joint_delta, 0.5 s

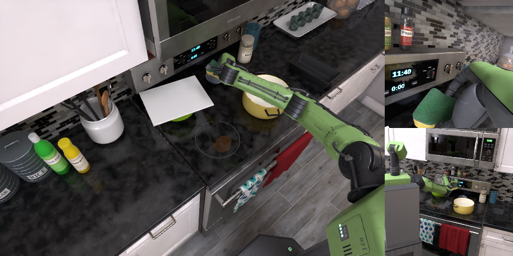R joints 20 62 72 -77 99, 460 -751 204, 33 -43 -84, -31 -89 33, 46, tips 16 14 125, 21 75 126, 4 75 126, -13 70 122. Torso joints 809. Camera 467 167 992, 7 -58 -81, -99 -12 -1

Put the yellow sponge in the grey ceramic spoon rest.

R740497159783348485t499505500i500497500m500498499r500498500
